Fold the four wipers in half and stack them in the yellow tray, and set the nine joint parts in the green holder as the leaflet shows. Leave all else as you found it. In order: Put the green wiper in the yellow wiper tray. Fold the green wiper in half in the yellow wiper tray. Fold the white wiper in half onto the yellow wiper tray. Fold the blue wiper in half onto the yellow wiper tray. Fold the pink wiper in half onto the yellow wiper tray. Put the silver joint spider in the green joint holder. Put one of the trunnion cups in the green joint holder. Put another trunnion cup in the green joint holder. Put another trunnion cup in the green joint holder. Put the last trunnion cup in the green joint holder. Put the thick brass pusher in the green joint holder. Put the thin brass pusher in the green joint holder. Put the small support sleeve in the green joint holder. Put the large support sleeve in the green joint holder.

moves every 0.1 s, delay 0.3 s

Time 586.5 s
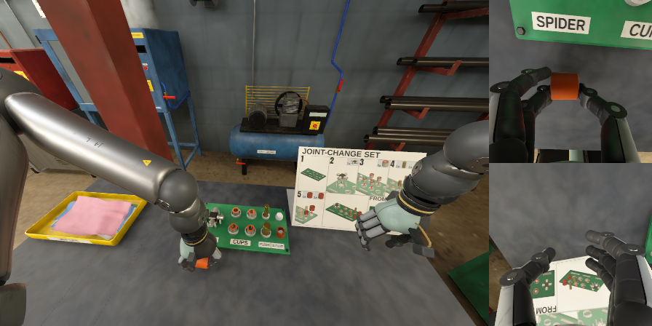C537 R589607305500600500403500523042t500470645i523529647m500529646r477529647e635523251 L469632303500600500599500490016t500514646i523465646m500480648r477466646e409518311 E506537

hold
hold
L499500499
L499501499
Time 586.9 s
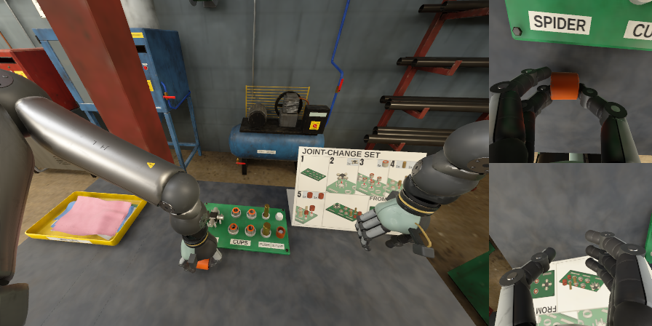C537 R589607305500600500403500523042t500470645i523529647m500529646r477529647e635523251 L469633303500600500599500490016t500514646i523465646m500480648r477466646e409519312 E506537

L499501499
hold
hold
Lt500501499
Lt500510502i500495500m500494502r500491501
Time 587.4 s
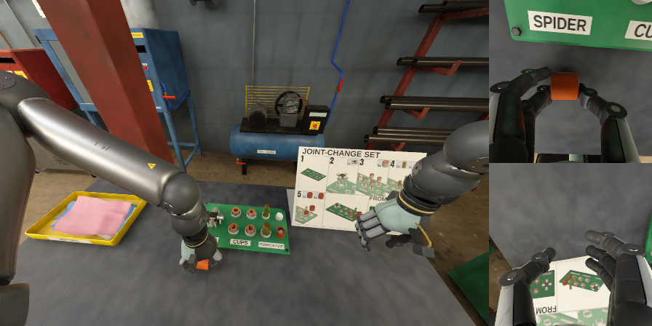C537 R589606305500600500403500523042t500470645i523529647m500529646r477529647e635523251 L469634303500600500599500490016t500514646i523465646m500480648r477466646e409519312 E506537

Lt500530506i500474503m500476504r500471501
Lt500547503i500444491m500463502r500448493
Lt500551498i500444486m500459499r500445484
Lt500539494i500463485m500466495r500459482
Li500484489m500479495
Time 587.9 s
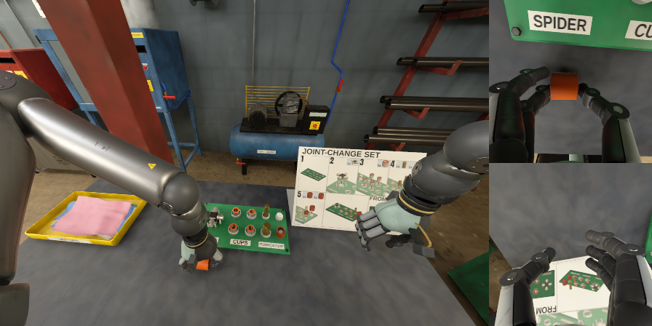C537 R589606305500600500403500523042t500470645i523529647m500529646r477529647e635523251 L469634303500600500599500490031t500522648i523458648m500473651r477457648e409519312 E506537

Li500491493r500491493
Lt500506498i500493494r500496497
Lt500501499m500500499
L499498499500497500500t500496499m500504499
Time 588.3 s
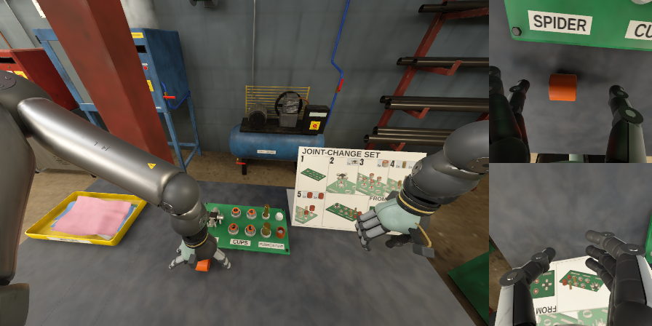C537 R589607305500600500403500523042t500470645i523529647m500529646r477529647e635523251 L469634303500600500599500490125t500572647i523404634m500429648r477400631e409519312 E506537

L498497500499493500500t500492499m500508499
L498495500498489500500t500491499m500510500
L498493500497487500500t500490499m500510500
L497493500497486499500t500491500m500510500
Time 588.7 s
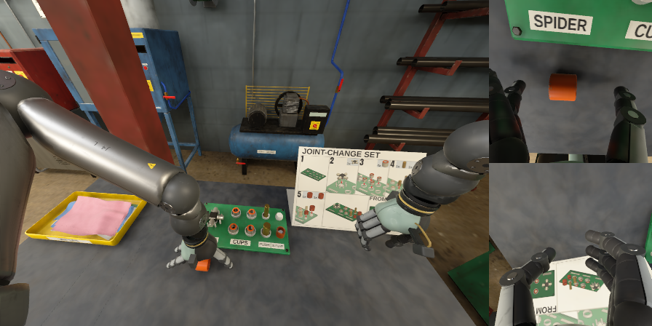C537 R588607305500600500403500523042t500470645i523529647m500529646r477529647e635523251 L469633303500600500600500493124t500571646i523401632m500430647r477397629e409519312 E506537

L497493500497485499500t500493500m500511500
L497495500497485500500t500494500m500511500e494498496
L497496500497485500500t500494500m500512500e494499496
L497498500496486498500t500493500m500512500e488503495
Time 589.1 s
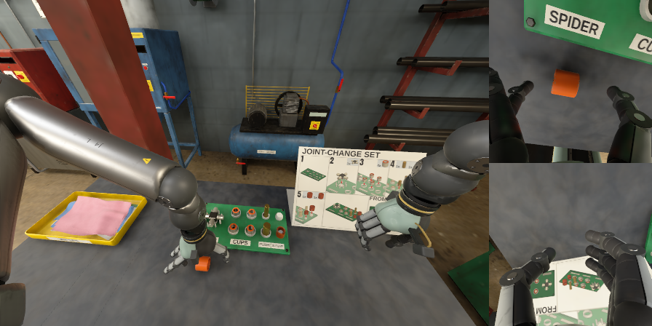C537 R588607305500600500403500523042t500470645i523529647m500529646r477529647e635523251 L468631303501600496600499510103t500562645i523401633m500441647r477397629e406519310 E506537

L497499500495486497500t500492500m500512500
L496500500495486496500t500492500m500510500e478516495
L496500500495487496500t500491500m500505500e474524495
L496500500494487495500t500491500m500504500e476520492
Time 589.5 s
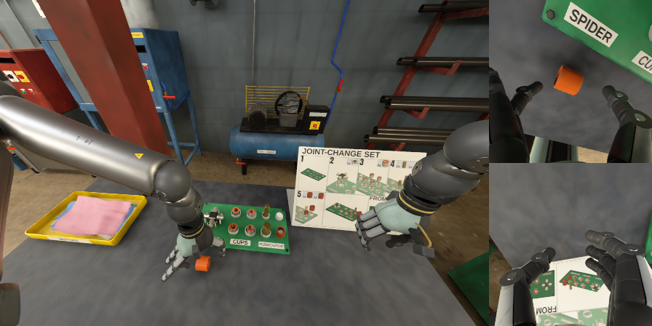C537 R588606305500600500403500523042t500470645i523529647m500529646r477529647e635523251 L467629303504600491595499532083t500555645i523401633m500455647r477397629e401519308 E506537

L496500500494487495500t500491500
L496500499494486495500t500491500
L496500499495487496500t500500499m500505499
L496500500495487496500t500492499i500498498m500517497r500503502
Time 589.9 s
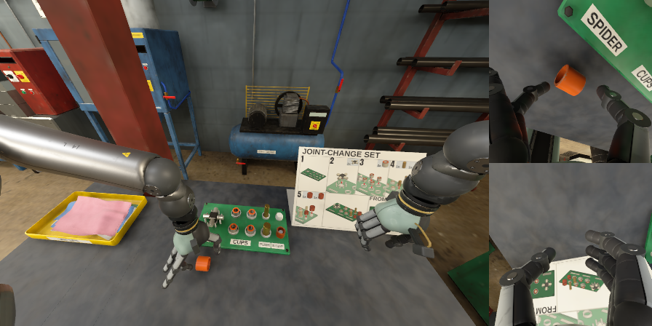C537 R589607305500600500403500523042t500470645i523529647m500529646r477529647e635523251 L466630304512598485586497551066t500546645i523401633m500463647r477397629e392526305 E506537

L497500500494487496500t500498499i500496496m500499500r500501500
L497500500494487495500t500496499i500496496m500500501e481515487
L496500499495487495500t500499500i500496496m500491501r500498498e480520485
L496500499495486495500e481519484
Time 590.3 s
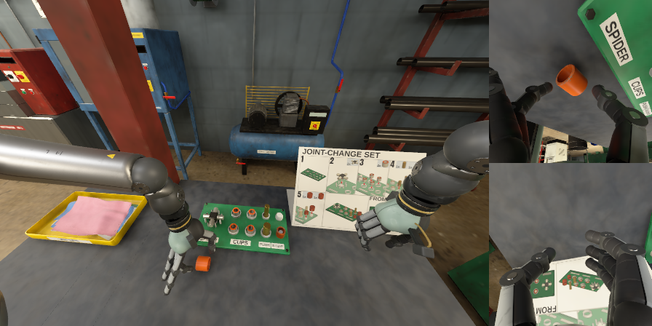C537 R589607305500600500403500523042t500470645i523529647m500529646r477529647e635523251 L465630304523595480574497568053t500540645i523402633m500470646r477398630e383531300 E506537

L496499499495487495500r500499500
L496500499495488494500
L496501499496488493500
L496502499497488492500i500496496
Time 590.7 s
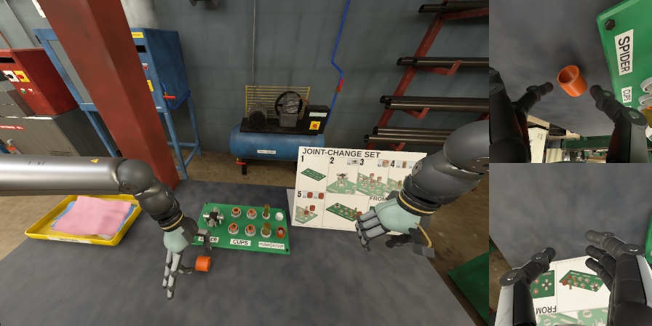C537 R589606305500600500403500523042t500470645i523529647m500529646r477529647e635523251 L464630304535591478556499583054t500537645i523402634m500466646r477398629e373540292 E506537

L496502499497487491500
L495503498497487491500
L496504498497488492500
L497505498497488492500i500496497
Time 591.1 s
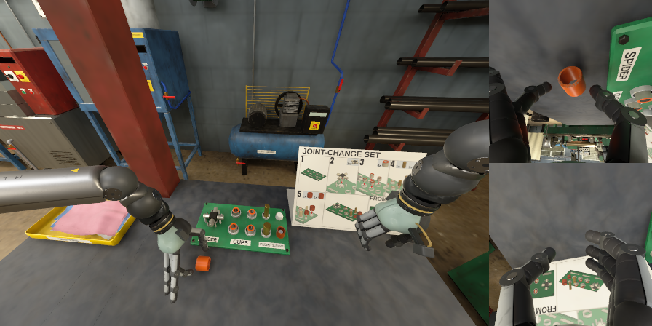C537 R589606305500600500403500523042t500470645i523529647m500529646r477529647e635523251 L463630304549585480540499592055t500537645i523403634m500465646r477397629e365547281 E506537

L497505499497488492500
L500505498498490493500
L502506498499492494500i500496496
L504506498500495496500
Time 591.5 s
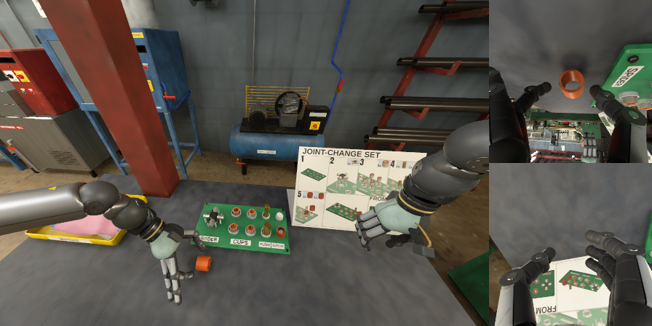C537 R589606306500600500403500523042t500470645i523529647m500529646r477529647e635523251 L462632304562577486522500598055t500537645i523402633m500465646r477398629e359553270 E506537

L504505499500497497500i500496497
L503502499500498499500
L501500499
L500499499500500500500i500499499
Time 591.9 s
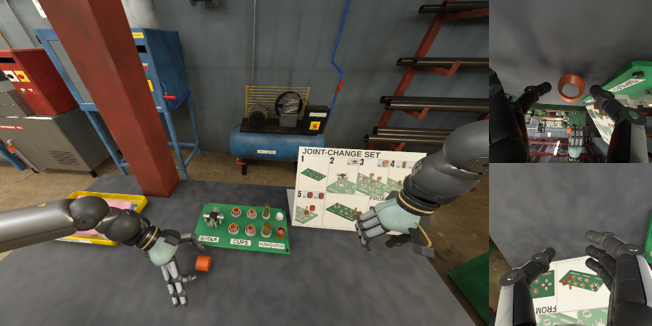C537 R589606306500600500403500523042t500470645i523529647m500529646r477529647e635523251 L463634304569572492512500599055t500537645i523401632m500465646r477398629e358555266 E506537

hold
Lt500498500m500501500
L502499499t500495500m500505500
L503499499t500492500m500508500
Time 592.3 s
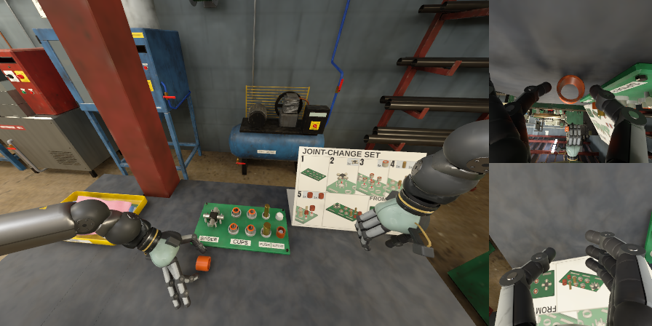C537 R589606306500600500403500523042t500470645i523529647m500529646r477529647e635523251 L464635304570571493510500599055t500537645i523397629m500465646r477398629e358556266 E506537

L503499499t500489500m500511500
L503499499t500495500m500504500
Lt500495499i500501501m500507498r500501501
Lt500490497i500505504m500515495r500504503
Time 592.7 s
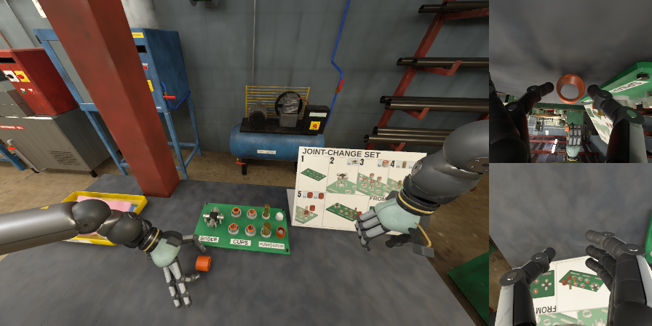C537 R589606306500600500403500523042t500470645i523529647m500529646r477529647e635523251 L465635304570571493510500599045t500532645i523398629m500470646r477398629e358556266 E506537

Lt500484495i500506505m500524492r500507506
Li500506505r500507505
Lt500484496i500506505r500506505
Lt500484495i500506505r500506505
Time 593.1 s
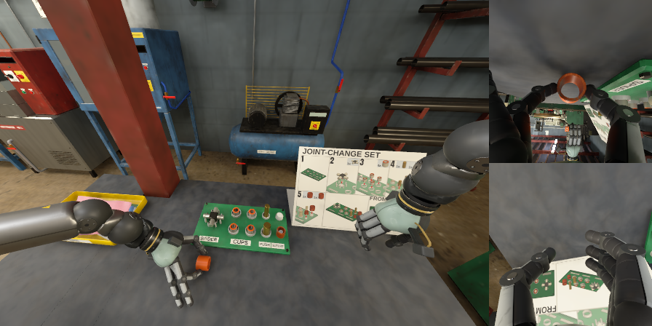C537 R589606306500600500403500523042t500470645i523529647m500529646r477529647e635523251 L466635303570571493510500599034t500527644i523400631m500476645r477400632e358555267 E506537

Li500507505r500507504
Li500506504m500522492r500505504
Lr500505503
Li500504502r500506504
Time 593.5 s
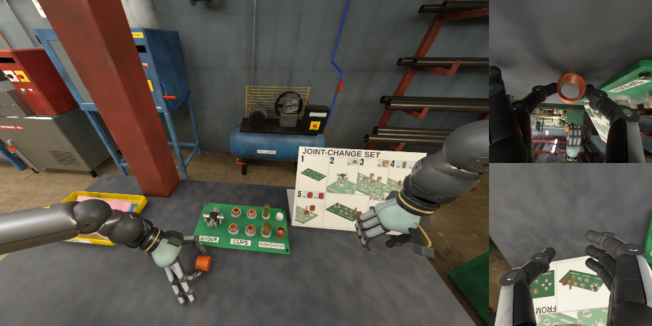C537 R589606306500600500403500523042t500470645i523529647m500529646r477529647e635523251 L466635303570571493510500599033t500527644i523407637m500476646r477407637e358555267 E506537

Li500504502r500504502
Li500504502
Li500505502r500501500
Li500505502r500503501
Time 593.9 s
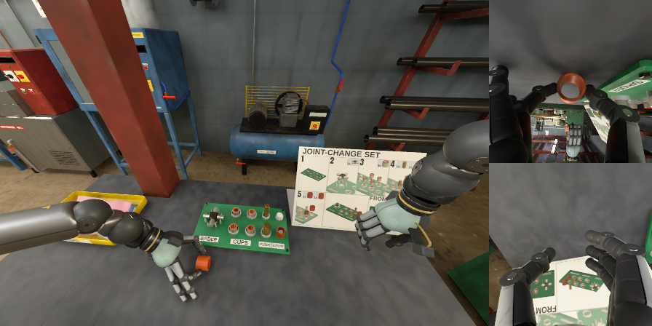C537 R589606306500600500403500523042t500470645i523529647m500529646r477529647e635523251 L466635303570571493510500599033t500527644i523415642m500476646r477416642e358555267 E506537

Li500505502r500504502
Li500506503r500504502
Lr500504502
L501499499
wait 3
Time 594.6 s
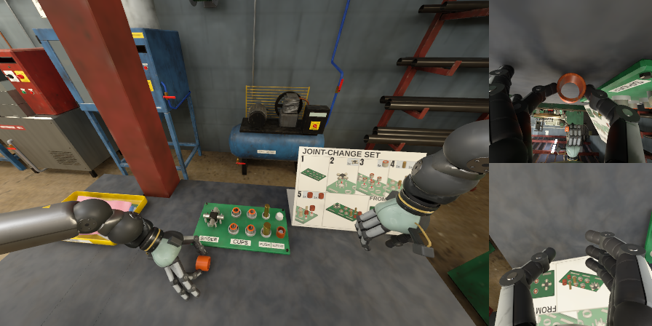C537 R589606306500600500403500523042t500470645i523529647m500529646r477529647e635523251 L466634303570571492510500599033t500527644i523419643m500476646r477421645e358555267 E506537

L500497500
L500495500
L501494499501500502500
L501492499501500504500
L501493499501500508500
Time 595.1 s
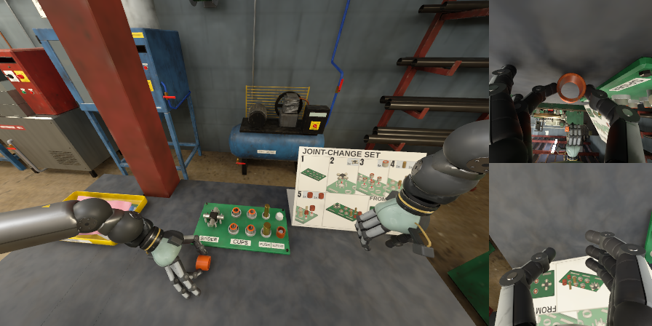C537 R589606306500600500403500523042t500470645i523529647m500529646r477529647e635523251 L466634304570571492510500599033t500527644i523422645m500476646r477422645e358555267 E506537

L502495499501500511500
L503496500501500513500
L503496499501501515500
L503496499501501516500
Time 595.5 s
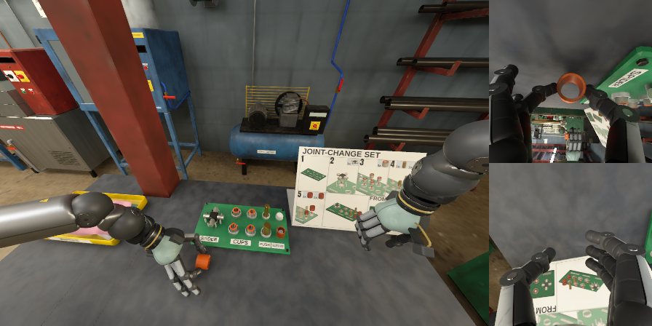C537 R589606306501600500403501523042t500470645i523529647m500529646r477529647e635523251 L466632303563577493510500599033t500527644i523422645m500476646r477422645e359554269 E506537

L503496498501500515500
L503496499502500515500
L503497499502500515500
L504497499502500516500
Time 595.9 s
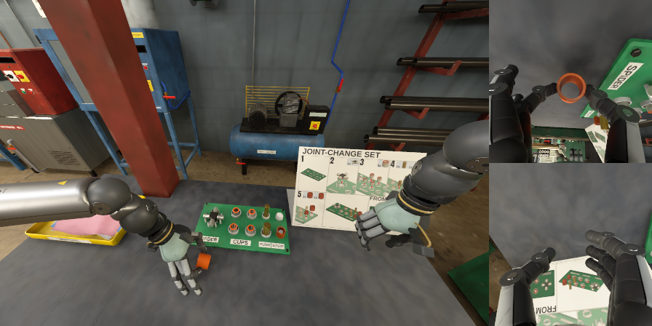C537 R589606305501600500403501523042t500470645i523529647m500529646r477529647e635523251 L466631303542591495511501599033t500527644i523422645m500476646r477422645e368545286 E506537

L504497499501501516500
L503498498501501516500
L503499498501500515500
L503499498501500515500
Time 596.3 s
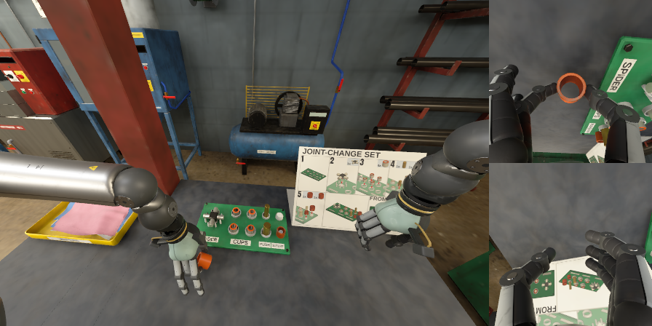C537 R589606305501600500403501523042t500470645i523529647m500529646r477529647e635523251 L467630303519598497511501599033t500527644i523422645m500476646r477422645e384535303 E506537

L503499498501501515500
L503499498501501515500e555479517
L503500497501500515500e560477512
L502500498502500515500
